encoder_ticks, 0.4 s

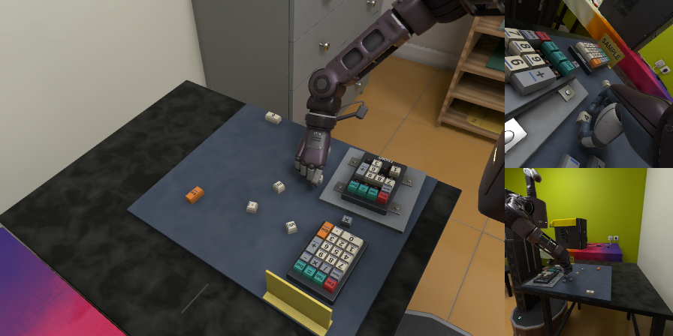R joints 61 46 -109 78 128 -42 -103, 389 -174 22, 0 1 -100, -25 97 1, 10, tips 14 23 91, 14 55 92, 5 37 62, -8 34 55, -18 33 50. Torso joints 655. Base. Camera 152 353 665, 43 -54 -72, -82 -56 -6
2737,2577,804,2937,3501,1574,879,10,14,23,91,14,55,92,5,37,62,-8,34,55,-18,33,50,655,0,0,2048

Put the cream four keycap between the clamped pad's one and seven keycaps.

2729,2573,808,2928,3502,1575,872,8,14,23,90,15,50,91,5,37,61,-8,34,54,-18,33,49,655,0,0,2048
